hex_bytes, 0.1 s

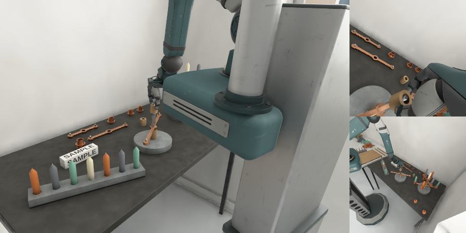R -64 382 984, 3 100 1, -51 0 86, 15, tips 16 26 124, 15 69 125, 7 45 63. Base. Camera 1342, 3 40 92, 100 -7 0

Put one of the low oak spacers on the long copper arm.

8007FC81080484D86AFF4800800800800800800800800800800800800
